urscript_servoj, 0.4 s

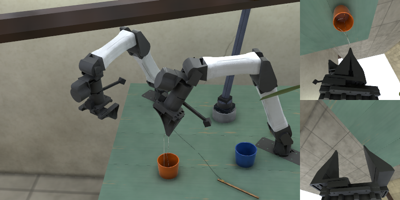R joints 1 28 71 84 90 -2, 398 -296 121, -5 1 -100, -5 100 1, 75. L joints 39 21 67 63 87 -39, 419 33 191, 35 -35 -87, 93 24 27, 0. Camera 1321 774 1126, -61 -56 -56, -65 76 -5
servoj([0.0129, 0.4823, 1.2331, 1.4723, 1.5648, -0.0378]) # right
rq_move(0) # right
servoj([0.6808, 0.3635, 1.1685, 1.0959, 1.5147, -0.6883]) # left
rq_move(255) # left

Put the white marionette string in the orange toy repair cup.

servoj([0.6606, 0.4177, 1.2555, 1.0426, 1.4655, -0.6829]) # left
